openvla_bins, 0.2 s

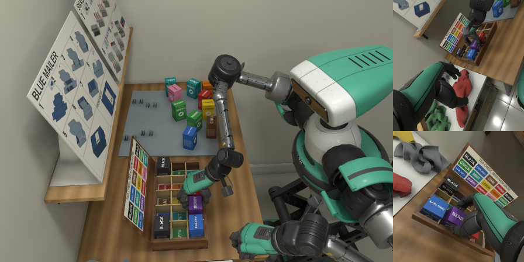R -4 238 1099, 1 74 67, -100 4 -4, 39, tips 15 20 124, 24 74 125, 6 74 125, -10 42 56, -22 42 51. L 143 298 831, 1 74 68, 85 35 -39, 60, tips 15 -9 125, 24 -84 126, 6 -84 125, -10 -40 66, -21 -39 59. Base. Camera 1026, -1 -74 -68

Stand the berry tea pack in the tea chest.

128 134 133 128 128 128 65 127 125 129 129 130 128 129 130 128 128 128 128 128 128 128 128 128 128 128 128 128 159 128 128 128 128 128 128 128 128 128 128 128 128 128 128 128 128 128 128
